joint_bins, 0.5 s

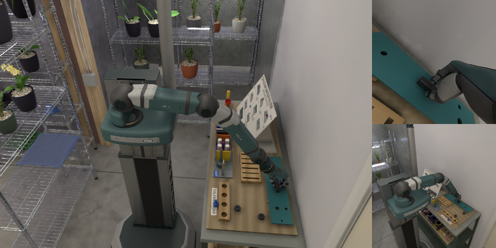R joints -90 88 57 -3 0, 47 695 45, 0 2 -100, 0 100 2, 11, tips 15 33 124, 22 59 125, 4 59 125. Torso joints 880. Base. Camera 1056 383 1236, -77 -10 -63, -10 99 -3

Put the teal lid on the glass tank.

128 108 153 124 128 0 128 128 128 128 128 128 128 128 128 128 128 128 128
